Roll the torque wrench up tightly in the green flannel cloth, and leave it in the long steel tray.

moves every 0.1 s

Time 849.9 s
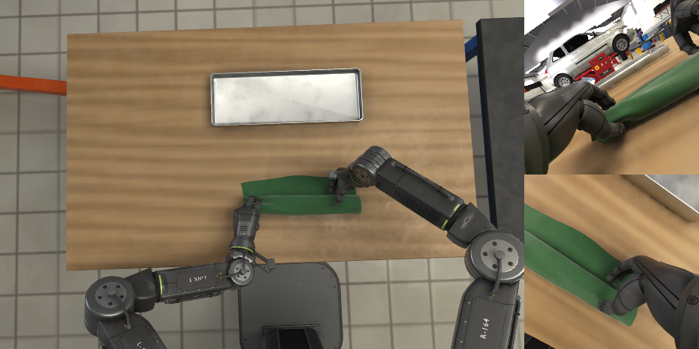C586 R546760255481569430498571571040t513513605i520566605m506566605r491534552l482533547e605681223 L493765247521588543503544410022t513479605i520445606m505444606r492466549l482466544e420699196

R504487489547500502500i500504500m500504500r500500502l500500502 Lt501477493r500499499l500499499
R502489482550499503500 Li498513496
R499493478551499503500r500500502l500500501
R497497476551498504500r500500502l500500501 Lt501478493r499499499l500499500
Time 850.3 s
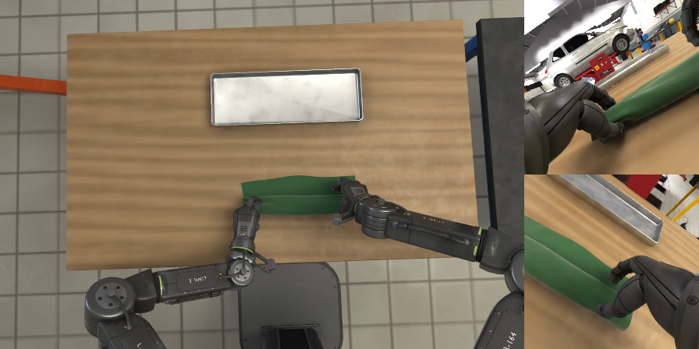C586 R547758252481596478497522598046t512510604i520569606m506569605r492534554l482533548e619674217 L493765247521588543503544410022t513479605i520445606m505444606r492465548l482465543e420699196

R497503478552499504500l500500501
R496509481553500504500e511559479
R495513487545500504500l501500501e500559482
R494516493533500504500e495552484 Lr500499500
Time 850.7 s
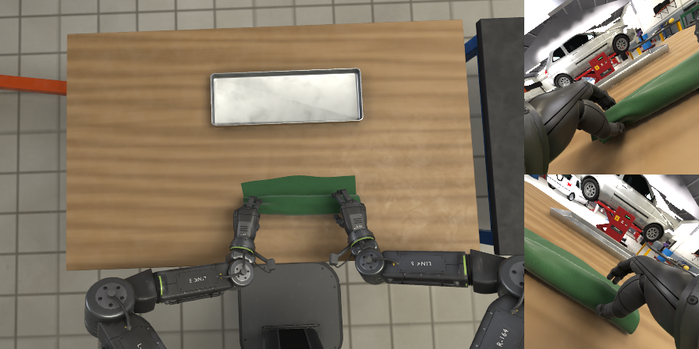C586 R546760248477592531496468594046t512510604i520568606m506568605r492534555l482533550e624690210 L493765247521588543503544410022t513479605i520445606m505444606r491464547l482465543e420699196

R496514497520500502500e496536488
Re496521493
R500505500
R500502500
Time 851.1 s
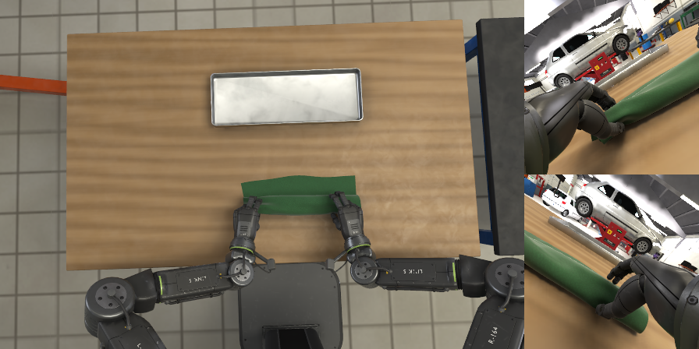C586 R545763248476588542496456590046t512510604i520568606m506568605r492534555l482533550e623699207 L493765247521588543503544410022t513479605i520445606m505444606r491464547l482465543e420699196

hold
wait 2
R500501500t500506500i500494500m500494500
R500502501t500511500i500489500m500489500
R500503502t500512500i500488500m500488500
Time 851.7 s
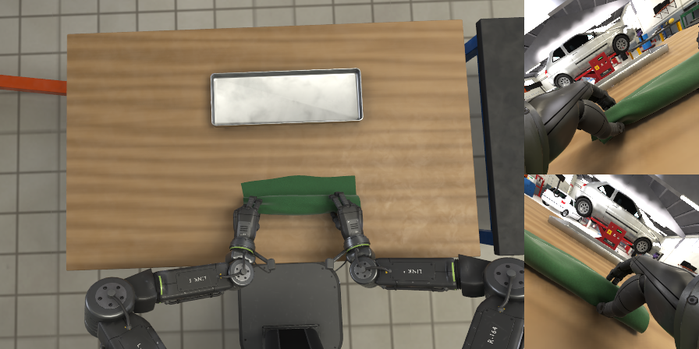C586 R545764248476587542496456590036t512514605i520563606m506563605r492534555l482533550e623700207 L493765247521588543503544410022t513479605i520445606m505444606r491464547l482465543e420699196

R500503502t500511500i500491500m500489500
Rt500506500i500493500m500495500
Rt500501499i499497499m500498499
Rt501514496i498490497m499492497r500500499l500500499
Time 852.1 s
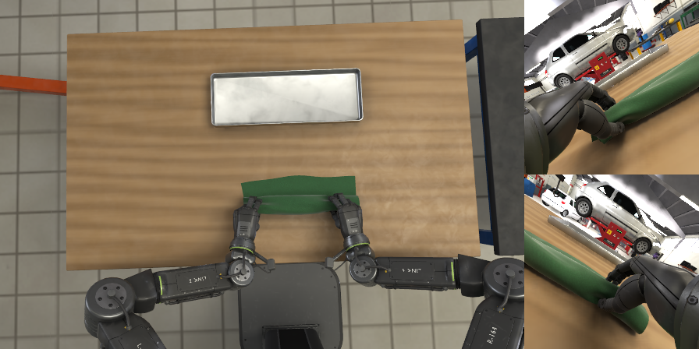C586 R545764249476587542497456590026t513519605i521557606m506557606r492534555l482533550e623700207 L493765247521588543503544410022t513479605i520444606m505444606r491464547l482465543e420699196

Rt502526491i498485495m499486494r500500497l500500498
Rt503533487i498481494m499483493
Rt503533487l501500498
Rr500500498l501500498
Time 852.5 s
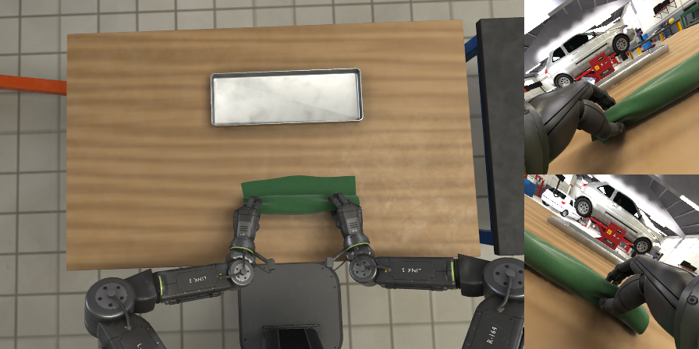C586 R545764249476587542497456590024t513519605i521556606m506556605r492534552l483533547e623700207 L493765247521588543503544410022t513479605i520444606m505444606r491464547l482465543e420699196

Rr500500498
R500502500499500500500t503531489r500500498l500500498 L500500500499500500500
R500502502489500499500t502529490i497483495m499485494r500500498l500500498 L500500501489500500500
R500502504476500499500t502528491i497484495r500500498 L500499503476500499500
R500502506461500498500t502527491m498486495r500501498l500501498e498462517 L500500506461500499500e502461520
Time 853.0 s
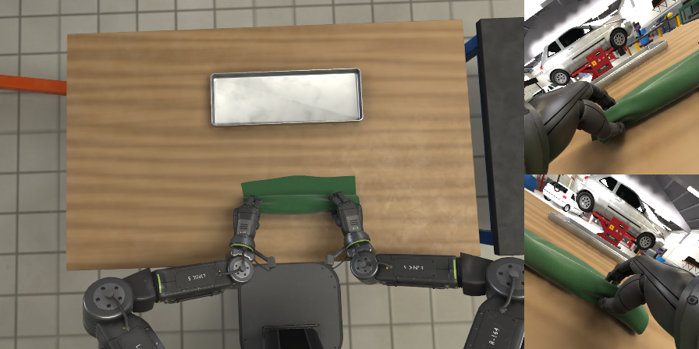C586 R545764250476591533497465594024t513519605i522556606m507556606r492534550l482533545e623697208 L493765247521592534503534406022t514479605i520444606m505444606r491464547l482465543e420696197

R500502506451500498500t502526492i497485495m498486495r500501498e491451524 L499500507452500499500e510449529
R500500507448500498500t502524492e482447528 L499498508448500499500e519445533
R500497508448501499500t501524493i497485496m499487495r500501499l500501499e478458524 L499496508448499498500e525453532
R500496509449501499500e473476521 L499494509449498498500e531468529
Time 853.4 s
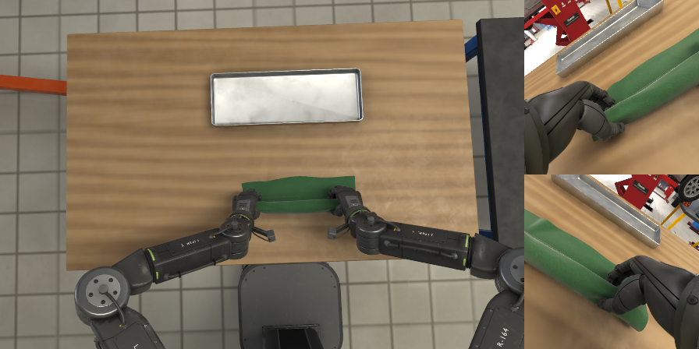C586 R545765250479596480496520598024t514517605i521554605m506554605r492535548l482534543e619682216 L493766248522596480503479402022t514479605i520445606m506445605r491464547l482465543e425680207

R500495509449501499500e469494518 L500494510450498498500
R499494508451500499500 L501493510451499497500
R498493506454500500500t500525493 L501493507454500497500
R498493503462499501500t500523493i498488496m499490496e459517513 L502493503462501496500t500479493
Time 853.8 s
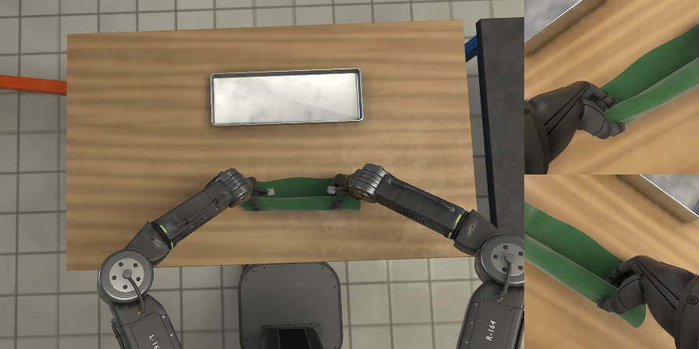C586 R545764252481571432499569572024t514518605i521554606m505555606r492536547l482535543e608683222 L493764251524571433504431428022t514479605i520445606m505444606r491464547l482465543e436680215

R498494500t500522494i498489496 L502495500476501497500
R498495498489499501500t500519495i498490497m500491497 Lt501479494i498512497m499510496
Rt501521494i498489496m500490496
R499498498t501522494i498488497m500489496 Li499512496m500511496
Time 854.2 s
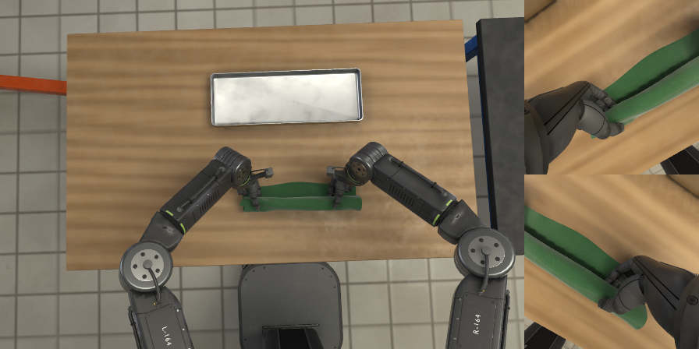C586 R545762252481555419498583556024t513518605i521555606m505555606r492536547l482535543e601685224 L493762251526554420502417444021t513479605i520445606m505444606r491464547l482465543e442684217

hold
Lt502480494m500510496
Rt502521494 Lt502481494
Rt502520495m499490496 Li498511497
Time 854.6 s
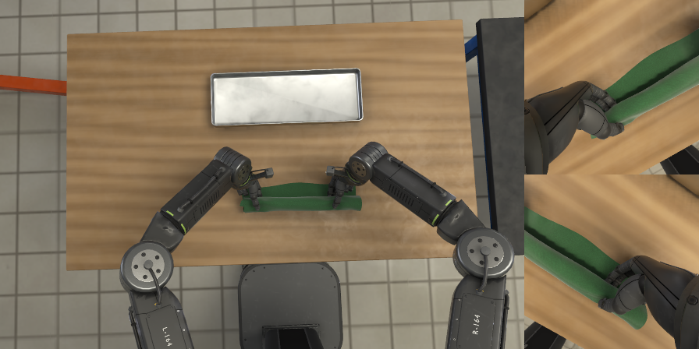C586 R545762252481555418498583556024t512519605i520555606m506555606r492536547l482535543e601685224 L493762251525554420502417444022t512479605i521445606m505444606r491464547l482465543e443684217

hold
Rt502519495i498489496 Lt502480494i498512496
R500498500 Lt502480494m500511496
R501495503502500500500t501513497i499495498m500496498r500500501l500500501
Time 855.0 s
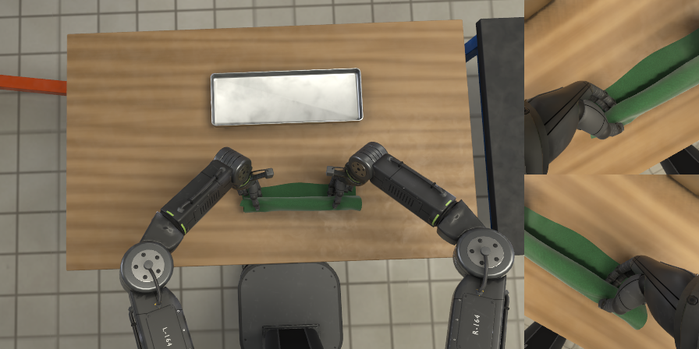C586 R545762252481555419498583556024t512519605i520555606m505555606r492536547l482535543e601685224 L493762250525555420502417444022t512478605i520445606m505444606r491464547l482465543e443684217

R502491506506500500500t501501499i500505499m500506499r500497503l501499504
R504488505517501500500t500492499i500512499m500512499r500499504l501497505
R505486502530501501500t500490500i500512499m500512499r500499504l500498505
R505486494542500501500t500491500m500509499
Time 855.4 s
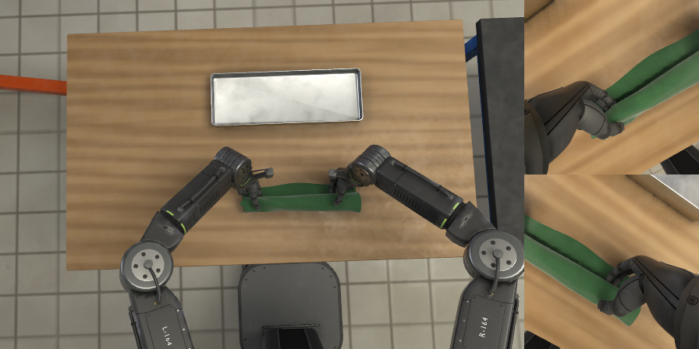C586 R546760255481567428498573569040t512514604i520566605m505566605r492534552l482532548e606680223 L493762251525554420502417444021t513478605i520445606m506444606r491464547l482465543e443684217

R503487487549499502500t500496500i500503500m500503500r500500502l500500503
R501491480551499503500r500500502l500500501
R498495477551498504500l500500501
R497499477551499504500m500499500r500500502
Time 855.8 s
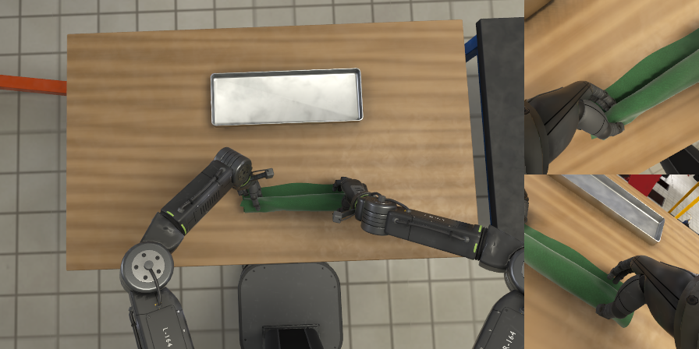C586 R547758252481595475497525597047t512510604i520569605m505569605r492534554l482532550e620674217 L493762250525554420502417444021t513478605i520445606m506444606r491464547l482465543e443684217

R496505479552499504500e516552479
R496510482551500504500e506559481
R495514488542500504500e498557483
R495516494530500503500e495549485
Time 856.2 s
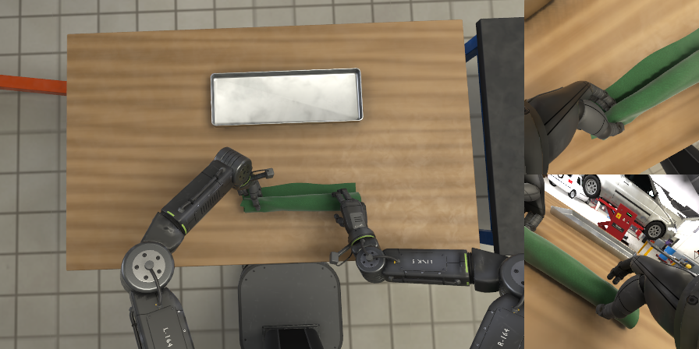C586 R546760248477593529496470595046t512510604i520569605m505568605r492534555l482532550e624691210 L493762250525555420502417444021t513478605i520445606m506444606r491464547l482465543e443684217

R496513498517501502500e495533489
hold
hold
hold
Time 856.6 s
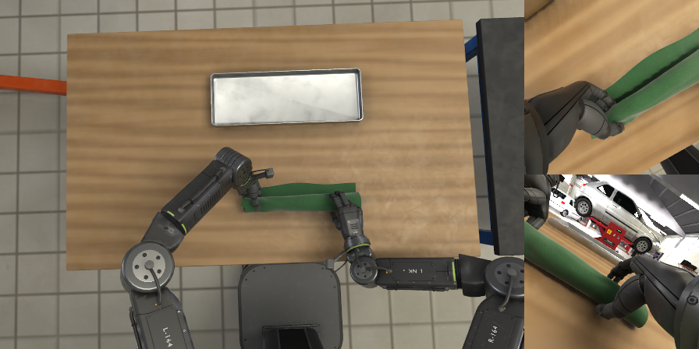C586 R545763248475587542497456590046t512510604i520569605m505568605r492534555l482532550e623699207 L493762250525555420502417444021t513478605i520445606m506444606r491464547l482465543e443684217

hold
hold
R500501500t500503500i500498500m500498500
R500502501t500508500i500492500m500492500
R500503502t500512500i500488500m500488500
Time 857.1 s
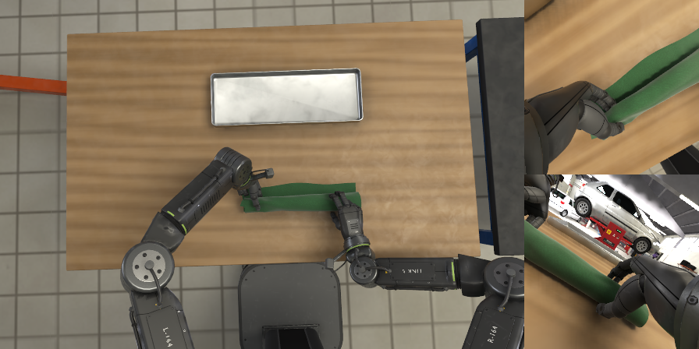C586 R545764248475587542497456590041t512512604i520566605m505566605r492534555l482532550e623700207 L493762250525555420502417444021t513478605i520445606m506444606r491464547l482465543e443684217

R500503502t500511500i500488500m500488500
Rt500510500i500495500m500495500
Rt500503500i500495500m500495500
Ri500494500
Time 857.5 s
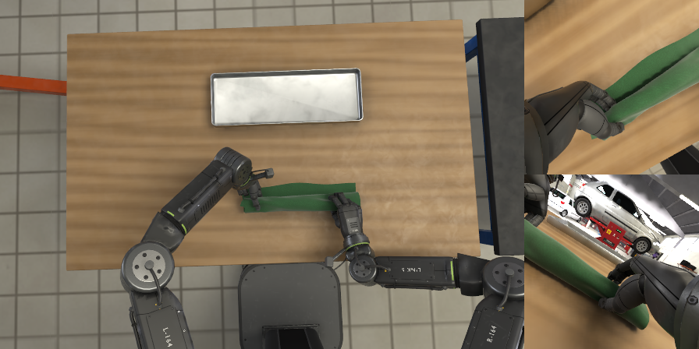C586 R545765249475587542497456590025t512520605i520558606m505557606r492534555l482532550e622700207 L493762250525555420502417444021t513478605i520444606m506444606r491464547l482465543e443684217

Rt501512496i499492498m500493497r500500499l501501499
Rt502525492i498487496m499487495r500500497l501500498
Rt503532488i497483494m499484493l501500498
Rt504534487i497482494l500500498
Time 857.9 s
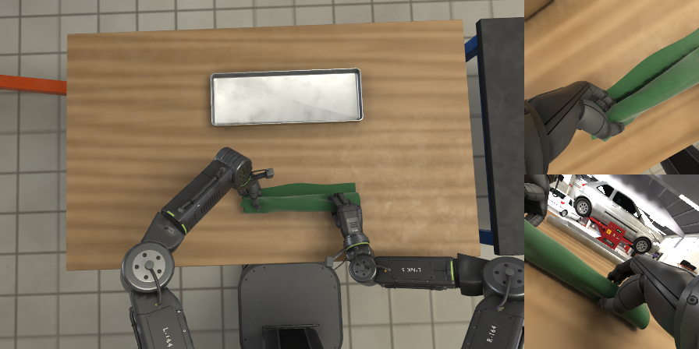C586 R545765249475587542497456590024t512520605i520556606m505556606r492534553l483533548e622700207 L493762250525554420502417444021t513478605i520444606m506444606r491464547l482465543e443684217

Rr500500498l500500498
Rt503532487i498484494r500500498 L500498499
Rt503530489i498484495m500486494r500500498l501500498 L499495502502500500500t501487497i499508498m499506497r500501501l500501501
Rt502528491i498485496m500487495r500500498 L497491506505500500500t500500499i499497499m499496498r501503503l501501502
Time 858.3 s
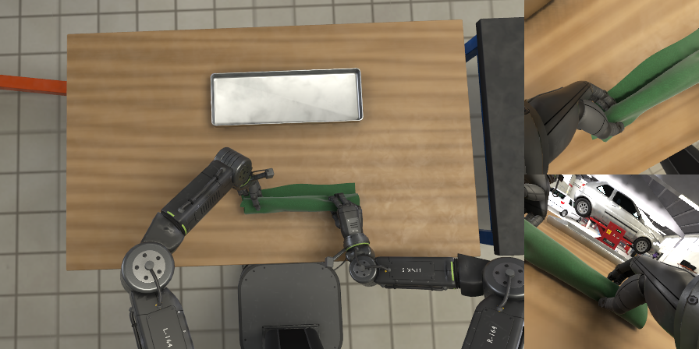C586 R545764249475587542497456590023t513520605i520556606m505555605r492534551l483533546e622700207 L493762250525555420502417444021t513478605i520444606m506444606r491464547l481465543e443684217

Rt502526491i498486496r500500498l500501498 L496488506516500501500t499510500i500489499m499489499r500502507l501503505
Rt501525492m500488496r500500498 L495486503529500502500t499513500i500488499m500488500r500501506l501502505
Rt502524493i498487496 L496486496540500502500i500491500m500491500l500501504
Rt502522493i498488496m499489496r499501499l500501499 L498487489546500501500t500505500m500496500r500500502l500500502
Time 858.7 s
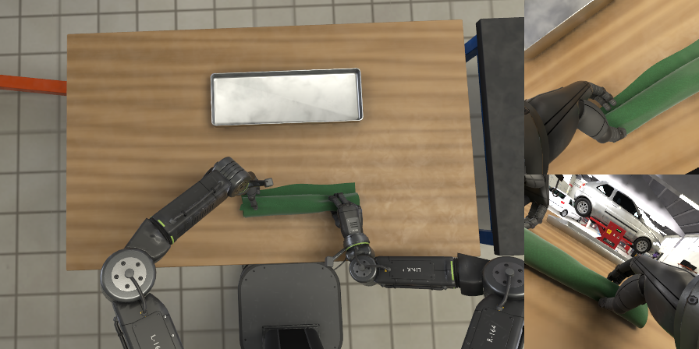C586 R545765249475587542497456590023t513520605i520556606m506556606r492534549l482534544e622700207 L492759253524570433504431428042t512487605i520433605m505433605r492466554l482467548e434676214

Rt502521494i499488497 L500490483548501500500
Ri499489497m499490496r500501499l500501499 L503494479547502500500m500501500r500500501l500500501e463510471
Rt502522494i499488497m500489496r500501499 L505497478548502500500i500501500
L505502480549501500500
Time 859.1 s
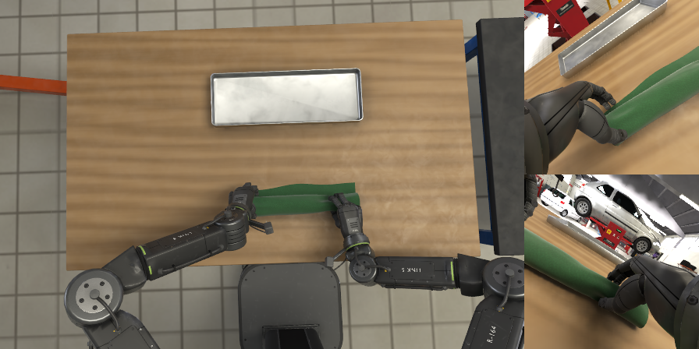C586 R545765249475587542497456590023t513520605i521556606m505556606r492535548l482535543e622700207 L491758249521595478504477403046t512490605i520431605m505431605r492466555l482467550e422676205

Rr500501499 L504508482551500500500
Rt501521494 L505513486546500499500e496557478
Ri498489497m499490496 L506516492536499499500e506547488
Rt501520494 L505514497523500499500
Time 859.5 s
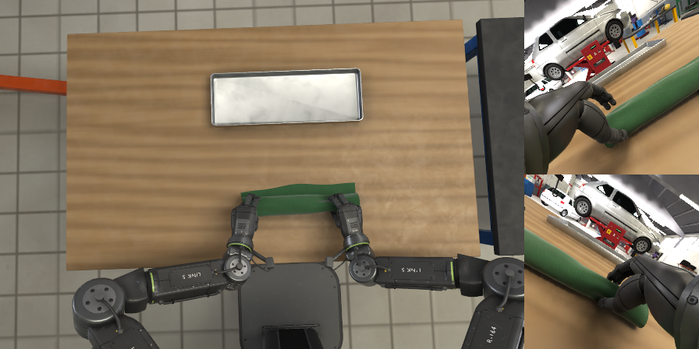C586 R545765249476587542497456590023t513520605i521556606m505555606r492536547l482535543e622700207 L493761246521592534503534406046t513490605i520432605m505432605r492466555l482467550e419693197

L503510500
L501505500505500500500
R500500499t502521494
Rt502522494i498488497m500489496
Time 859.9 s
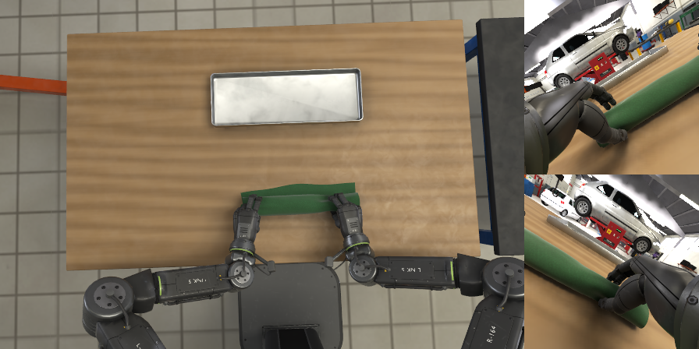C586 R545765249476587542497456590024t513519605i521556606m505555606r492536547l482535543e622700207 L493763246521588543503544410046t513490605i520432605m505432605r492466555l482467550e420697197

Rt502523493i498488496
hold
Rt502521494m499490496 L500501499t500496500i500504500m500504500
Rt502522494 L500502500t500490500i500510500m500510500
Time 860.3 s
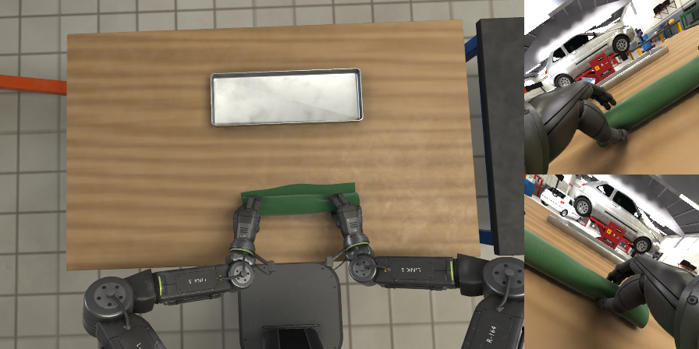C586 R545765249476587542497456590024t513519605i520556606m505555606r492536547l482535543e622700207 L493764246521588544503544410044t513489605i520433605m505432605r492466555l482467550e420698197

Rt502523493m499489496 L500503501t500488500i500512500m500512500
Rt502524493 L500503502t500489500i500512500m500512500
L500502502t500494500i500506500m500505500
L500502501t500497499i499503499
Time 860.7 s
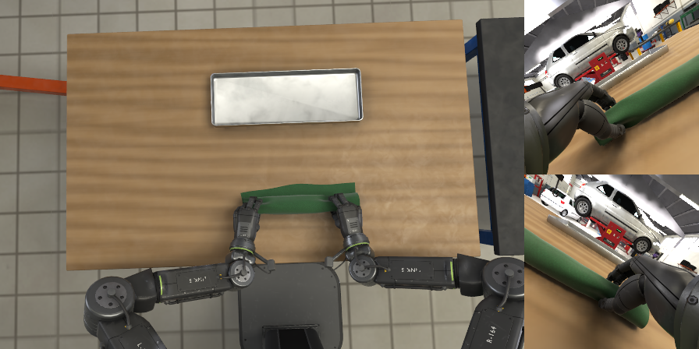C586 R545765249476587542497456590024t512519605i520556606m505555606r492536547l482535543e622700207 L493764247521587544503544410027t513482605i520443606m505443606r492466555l482467550e421698197

Lt501483495i498510497m500509496r500500499l500500499
Lt502471490i498516495m499515494r500500497l501500498
Lt503466487i498519494m499517493
Lt503466487l501499498
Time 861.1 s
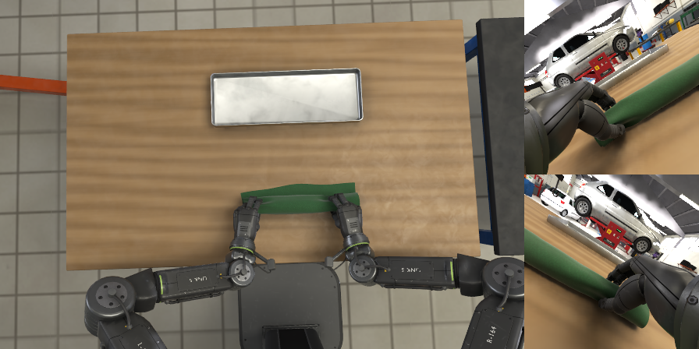C586 R545765249476587542497456590024t512519605i520556606m505555606r492536547l482535543e622700208 L493765247521588543503544410025t513482605i520444606m505444605r492466553l482467548e421698197

Lr500500498l501500498
Lt503466487r500500498
Lt503468489i497517495m499515494r500500498l500500498
R500499500497500499500 L500500500496500500500t502470490i498516495m500514494r500500498l500500498
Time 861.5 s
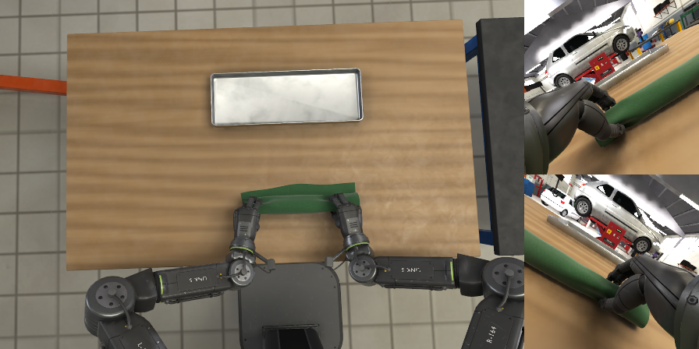C586 R545765249476587542497456590024t512519605i520556606m505555606r492536547l482535543e622700208 L493765247521588543503544410025t513482605i520444606m505445606r492466551l483467546e421698197

R500499502485500499500 L500500502485500500500t502472491i498515495m500513495r500500498
R500499504472500499500e502471512 L499500504472500500500t502473492r500500498l500499498e500471513
R501499506458500498500e497457519 L499500506458500499500t501474493i498514496m499512496r500499498e504457522
R501498507451500498500t502523493e490448525 L499499507450500499500t501475493e513447529
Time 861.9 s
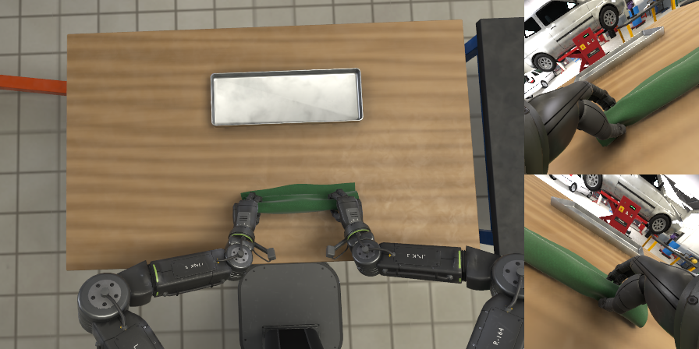C586 R545766250478597511496488599024t513519605i520556606m505555606r492536547l482535543e622693211 L493766248521597512503512401025t514482605i521444606m506445606r492466548l482466544e421691200

R500496508448500498500e481448527 L499497508448499498500t501476493i498513496l500499499e521448531
R500494509449501499500e477462523 L500495508449499498500t500477493m499511495r500499499e528456531
R499494509449501499500e472480520 L500495509450498498500t500478494m499511496
R499494510450501499500t501524493 L500494510450499498500t500477494
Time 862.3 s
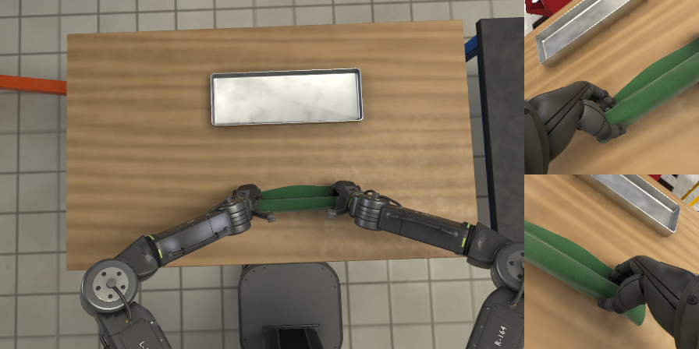C586 R545765251480588456498545590023t514519605i521556606m505555606r492536547l482535543e616680218 L493765249523588457504455411025t514483605i521445606m506445606r492465547l482465543e428676210

R499493508451500500500i498488497 L501493509452499497500t500475493i497513496m499511496r499499499
R498493506455500500500e455518516 L502493506455500496500
R498494502466499501500t501523493e462516511 L502494502466500496500
R498495499t501521493i498488496 L502495498t501477493i498513496
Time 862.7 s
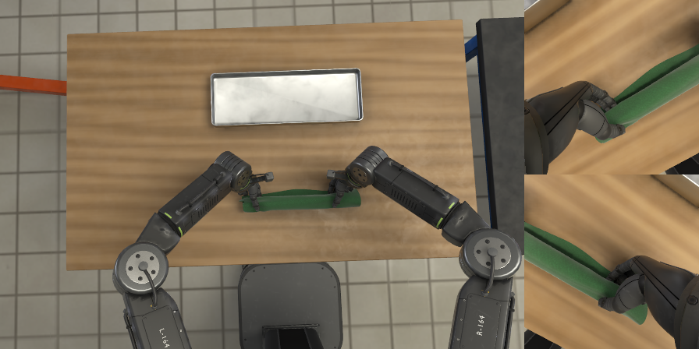C586 R545762253480558421498581559023t513520605i520557606m504555606r492536547l482535543e603684224 L493763251526558423503419441025t512482605i520444606m506445606r491464547l482465543e441681217

Rt501517495i499490497m500491496 L501497497492501499500
Rt501518495i499489497 Lt502477494
R500499498500500500500t502522493i498487496m500489495 Lt502476493
Rt502524493
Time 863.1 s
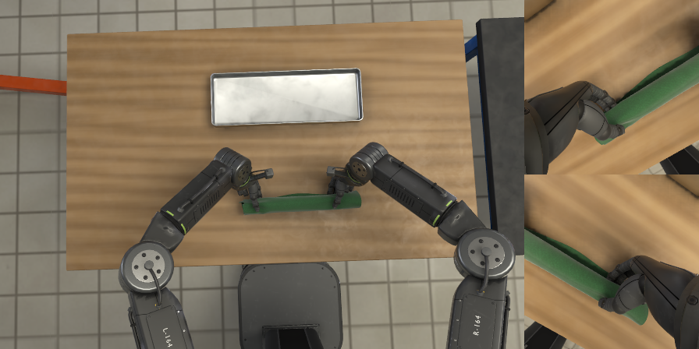C586 R545762252480555419498583556023t513520605i520556606m505555606r492536547l482535543e601685224 L493762250525555420502417444025t512482605i520444606m506445606r491464547l482465543e443683217

Rm500488495
Rt502525492i498486496
hold
Rt502524492 Li498514496
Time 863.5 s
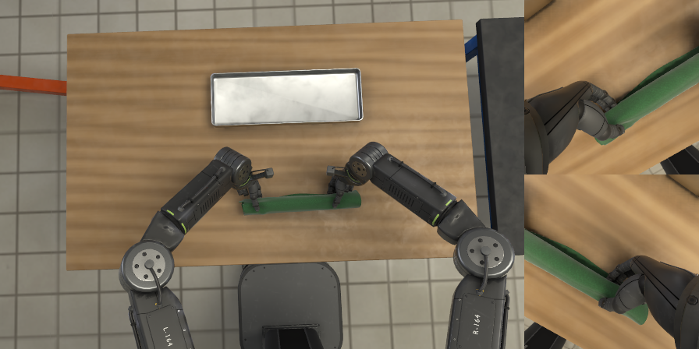C586 R545762252480555419498583556023t513520605i520556606m505555606r492536547l482535543e601685224 L493762251525555420502417444025t512482605i520444606m506445606r491464547l482465543e443683217

Rt502524493i498487496
Rt502523493
Rm500489496 L500498499
L499495502501500500500t502483496i499509498m499507497r500500501l500500501
L498492506504500500500t501496499i500497499m499496499r500501503l500501503
Rt502522494 L496489506515500501500t501507500i500489499m499488499r501502507l501502506
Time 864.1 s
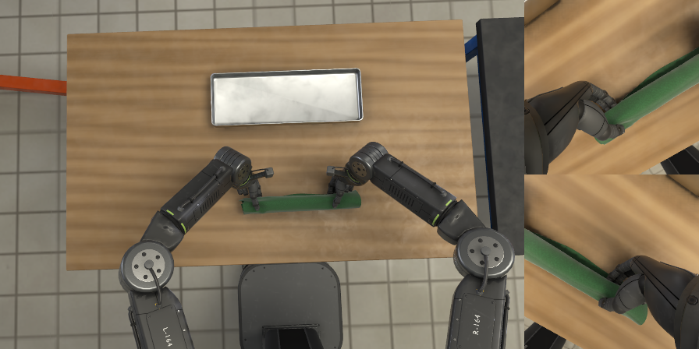C586 R545762252480555419498583556023t513520605i520556606m505555606r492536547l482535543e601685224 L493761251525556421502418443026t512481605i520443606m506443606r491465548l482466544e443682217

L496487502527500502500t501509500i499488499m500488499r500501505l500501504
Ri498488497 L496487495539500502500t500510500i499490499m500490499
Rt501521494m499490496 L497488489545500501500t500505500i500496500m500496500r500500502l500500501
Rt501520494 L500491483547501500500t500501500i501500500m500499500l501501502
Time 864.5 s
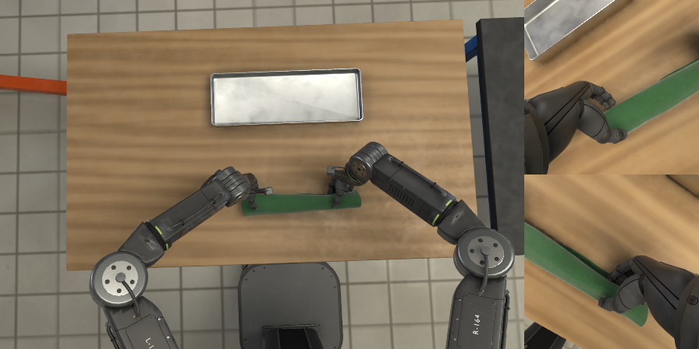C586 R545762252480555419498583556023t513520605i520557606m505555606r492536547l482535543e601685224 L491759253523582447505445417047t513490605i520430605m505430605r491466553l482467548e432672213

Re497500501 L503495479546502500500i500501500m500501500r500500502e465507473
R500499499t501519495i499488497m500491497 L506499478546502499500i500501500e464539467
L505504480547501500500m500501500r500500501e470559465
L504509483548500500500
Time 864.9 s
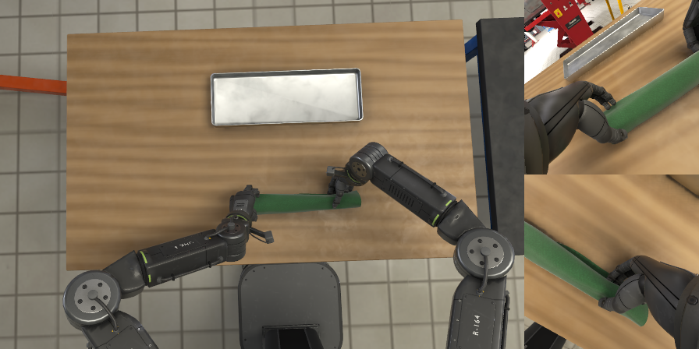C586 R545762252480555419498583556023t513520605i520557606m505555606r492536547l482535543e601685224 L492759248521598494502494400046t513490605i520431605m505431605r492466555l482468550e420679203

Rt501518495i499489497 L504513488541499500500
L505516494530499499500
L504514498518499499500
hold
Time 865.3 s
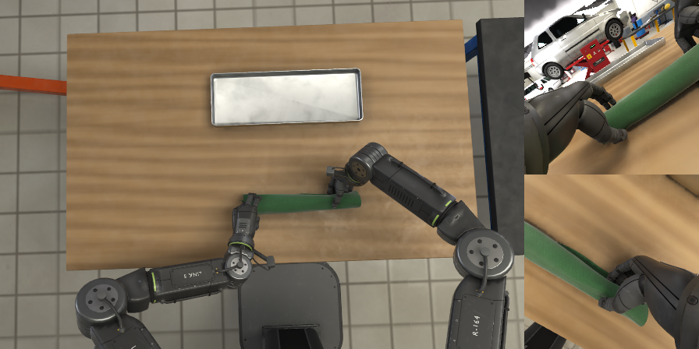C586 R545762252480555419498583556023t513520605i520557606m505555606r492536547l482535543e601685224 L493763246521593531503531405046t513490605i520432605m505432605r492466555l482468550e419695196

Rt501517496
hold
L500500499
hold
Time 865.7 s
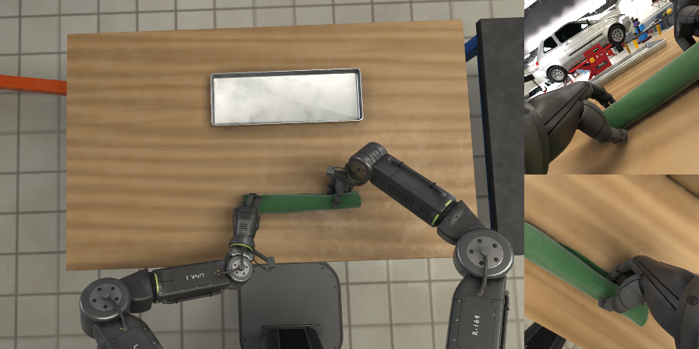C586 R545762252480555419498583556024t513520605i521557606m505555606r492536547l482535543e601685224 L493764246521591534503534406046t513490605i520432605m505432605r492466555l482468550e419697196

Rm500492497 Lt500499500i500501500m500501500
L500500500t500494500i500507500m500507500
Rt501517496 L500501500t500488500i500512500m500512500
L500502501t500488500i500512500m500512500
Ri498490497 L501503501t500489500i500506500
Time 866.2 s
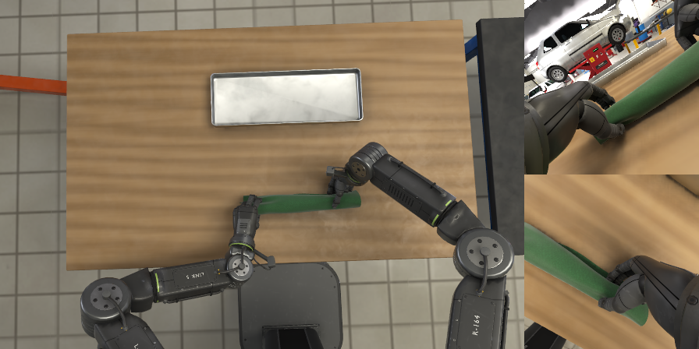C586 R545762252480555419498583556024t513520605i521557606m506555606r492536547l482535543e601685224 L493765247521591534504534406025t513480605i520442606m505442606r492466555l482468550e419697196

Lt500496500i500506500m500505500
Rt501516496 L500502500t500496499i499504499m500503499
Lt501483495i499510497m499509497r500500498l500499499
Rt501517495i499489497 Lt503472489i498516495m499515494l500500498
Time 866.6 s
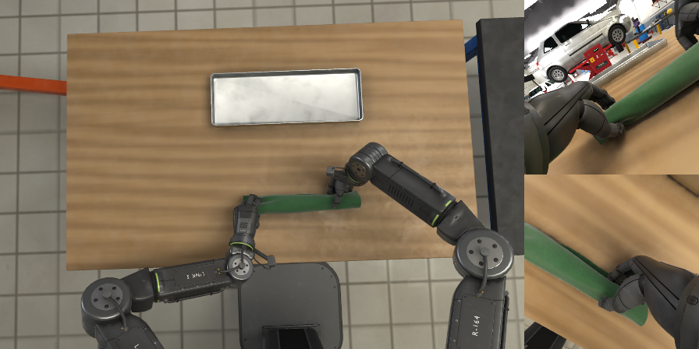C586 R545762252480555419498583556024t513520605i520557606m506555606r492536547l482535543e600685224 L493765247521591535504535406023t513479605i520443606m505443605r492466555l482467549e420697196

Rt501518495m499491496 Lt503467486i498518494m499517493r500500497l501500498
Rt501518495i499488497m499490496 Li497518494l501500498
Rt501520494i498487496 Lr500500498l501500498
Rt501521494i498486496m500489495 Lt503470488r500500498l500500498
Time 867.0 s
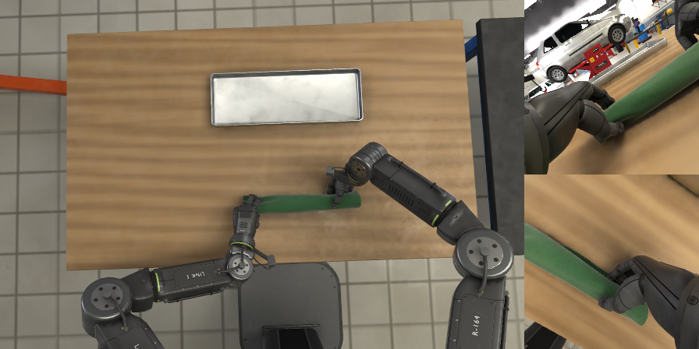C586 R545762252480555419498583556024t513520605i520558606m505556606r492536547l482535543e600685224 L493765247521591534503535406022t513478604i520443606m505444605r492466552l483467547e420697196

Lt503471489i498517495m500515494r500500498l500500498
R501496502501500500500t501517495i499490497m500492496r500500501 Lt503473490i498516495m500514494r500500498l500500498
R502492506503500500500t500504499i499499499m499502499r500500503l500500502 L500501499t503474490r500500498
R503489507513500500500t499492499i500508499m499510499r500498507l501498506 Lt502475491i498515495m499513495r500500498l500499498
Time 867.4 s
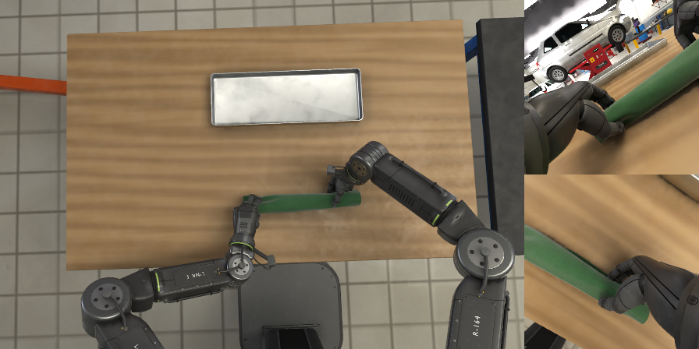C586 R545761254480556420498582558026t514521605i520561606m505559606r492535549l482535544e601684224 L493765247521591535504535406022t513478605i520443606m506444605r492466549l482467545e420697196

R504487504525500500500t499489500i499509499m500511499r500499505l500499504 Lr500499498
R505487498538500501500t499488500i500508499m500510499 Li498515496
R504487490546500502500t500494500i500504500r500500502l500500501 Lt502476492l500499499
R502490483550499503500t500498500m500501500 Lr499499499
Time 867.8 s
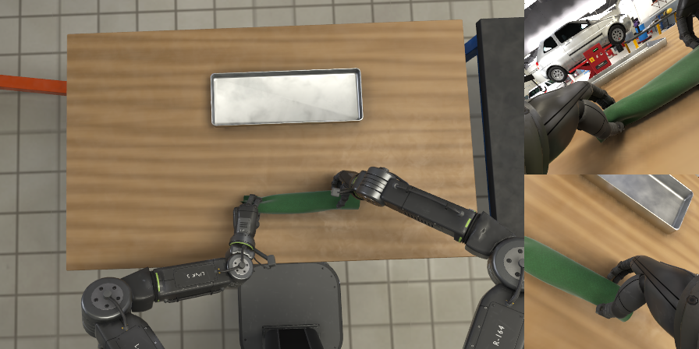C586 R547759255481585451499550586047t512510604i520569605m505570605r492534554l482533548e612675221 L493765247521591534503534406022t513478604i520443606m506444606r492465548l482466543e420697196

R499494478550498503500l500500501
R497499476550498504500i500499500r500500501l500500501 Lt502477492m499513495l500499500
R496505479550499504500 Li499514495r500499499
R495510482548500504500l500499501e511556481
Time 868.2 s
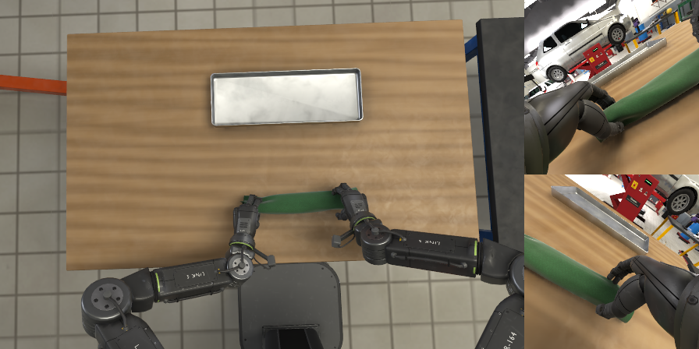C586 R547759249479598503495496600046t512510605i520568605m505569605r492534555l482533549e623680214 L493765247521592534503534406022t513478604i520443606m505444606r491464547l482465543e420697196

R495515488539501504500 Li498515495
R495517494527501503500 Lt502476492
R496514498515500502500 Lt502474491i498516495m499514494
hold
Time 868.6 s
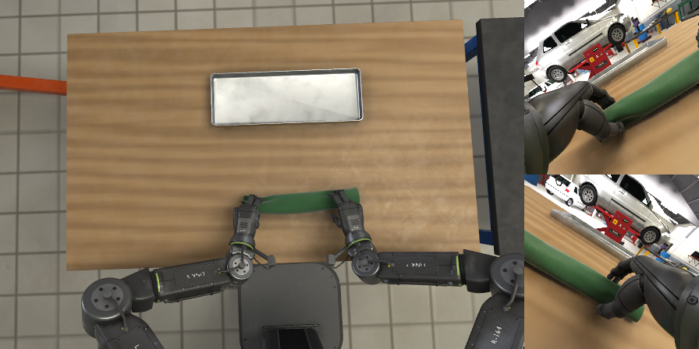C586 R545763248476592531496468595046t512510605i520568605m505569605r492534555l482532550e622694210 L493765247521592534503534406022t513478604i520443606m505444606r491464547l482465543e420697196

R500503499503500500500
hold
hold
hold
R500501501t500502500i500498500m500498500
